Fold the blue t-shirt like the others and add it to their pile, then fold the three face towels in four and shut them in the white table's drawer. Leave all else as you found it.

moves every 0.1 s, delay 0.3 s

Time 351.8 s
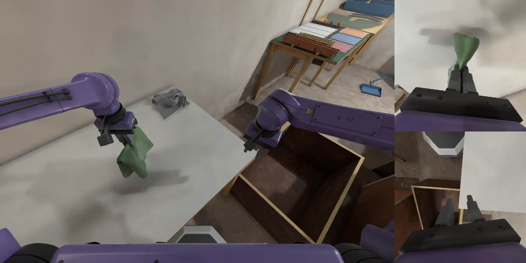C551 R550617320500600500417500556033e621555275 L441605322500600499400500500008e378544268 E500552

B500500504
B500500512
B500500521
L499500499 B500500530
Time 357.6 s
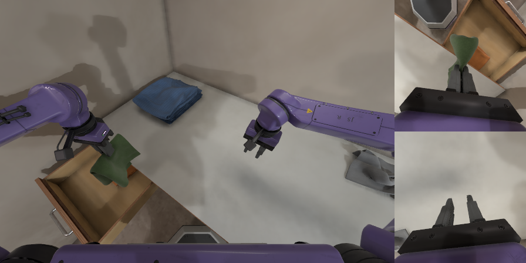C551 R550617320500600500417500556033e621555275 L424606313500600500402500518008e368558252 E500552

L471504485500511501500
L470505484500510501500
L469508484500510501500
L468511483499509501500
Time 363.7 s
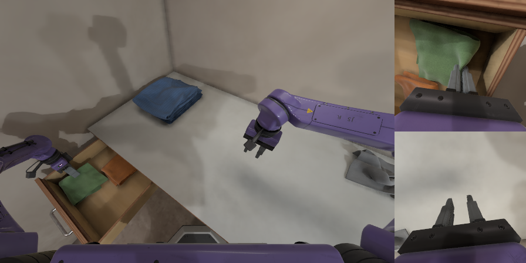C551 R550617320500600500417500556033e621555275 L348677323520597486421524556008e375575273 E500552

hold
L501500499499500499510
L501501499500500500508
L500501499500500500508
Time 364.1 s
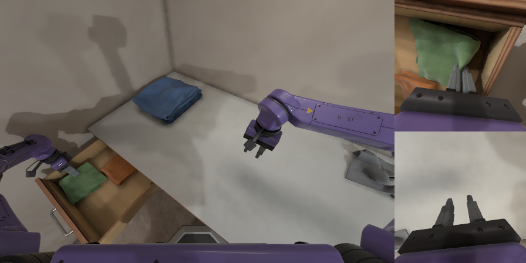C551 R550617320500600500417500556033e621555276 L347677324520597486421524556008e376577275 E500552

L499501501
L497500502500500500510
L495498504
L493496505
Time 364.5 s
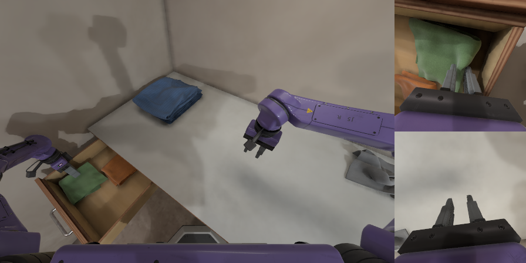C551 R550617320500600500417500556033e621555276 L347677324520597486421524556026e376577275 E500552

L491490506
L490484507
L489475507500500500500
L490468507
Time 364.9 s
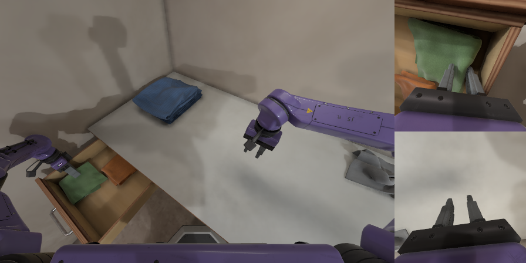C551 R550617320500600500417500556033e620555276 L346677325520597486421525556029e376578276 E500552

L492460505
L495457503
L498467501
hold
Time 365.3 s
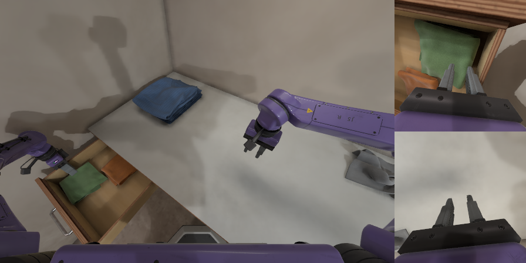C551 R550617320500600500417500556033e620555276 L345671326520597486421525556030e376575275 E500552

hold
hold
hold
hold
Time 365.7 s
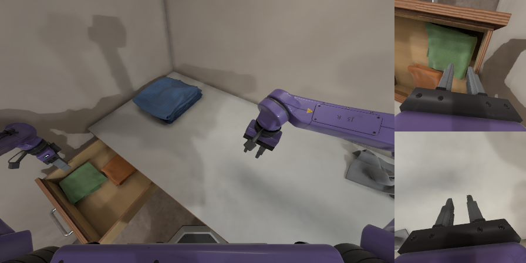C551 R550617320500600500417500556033e621555276 L345661326520597486421524556032e374569271 E500552

hold
L500498499
hold
hold
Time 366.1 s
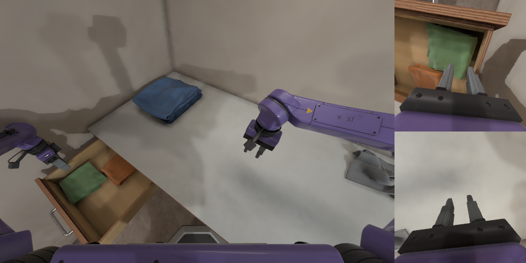C551 R550617320500600500417500556033e621555275 L345661326520597486421525556032e374569271 E500552

hold
L503489498501500502500
L508477497502500504500
L517462494504500506500e481487448
L526453493506500508500e478505435
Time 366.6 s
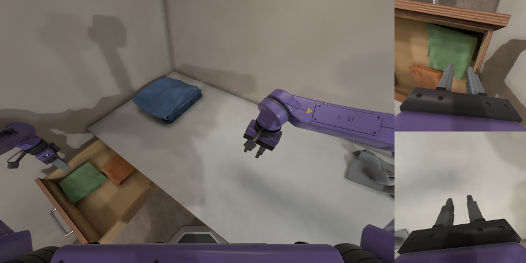C551 R550617320500600500417500556033e621555276 L345660326520597486421525556032e374568271 E500552

L534451493507500508500
L539453495507501508500
L545459495505502507500
L550463494503504505500
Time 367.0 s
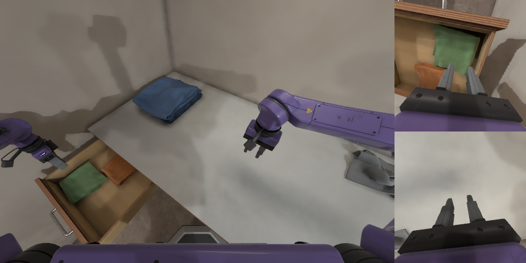C551 R550617320500600500417500556033e621555275 L349651324515598489420518557032e369565257 E500552

L555466493502504504500
L559469493502505503500
L562473493502505503500
L564478495502505503500
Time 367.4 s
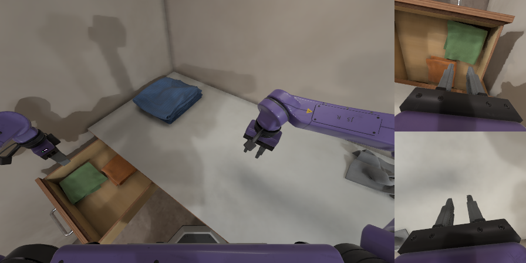C551 R550617320500600500417500556033e621555276 L363636322506600496420507559032e366577241 E500552

L564483496501504502500
L564487498501504501500
L563489499500505500500
L563491501499505500500
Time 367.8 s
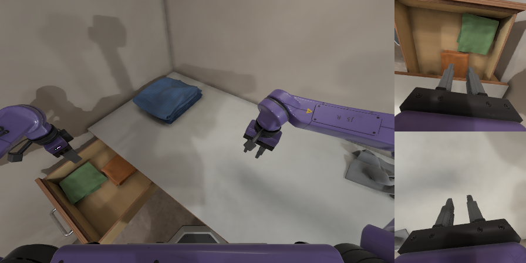C551 R550617320500600500417500556033e621555276 L383627321501600500423501564032e366579239 E500552

L563492502499505500500
L565493504499505499500
L565494505500505499500
L566495507500505499500
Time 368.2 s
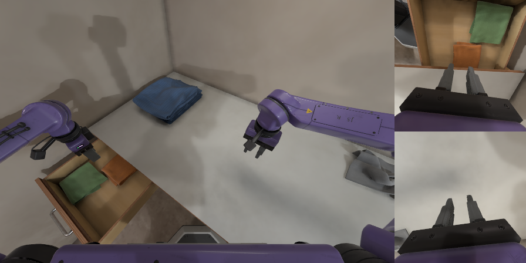C551 R550617320500600500417500556033e621555276 L404622320499600501426499568032e366570245 E500552

L567496508500504499500
L566497509500504499500
L558499509500504499500
L546500507
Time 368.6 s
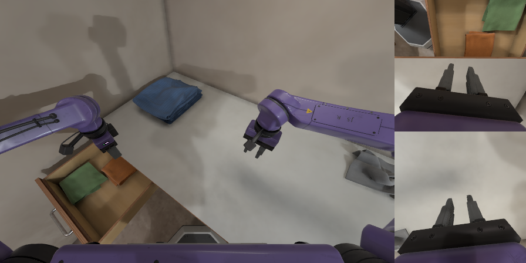C551 R550617320500600500417500556033e621555276 L425620322499600500430499571032e371554259 E500552

L528500505499502498500
L514500502
hold
hold
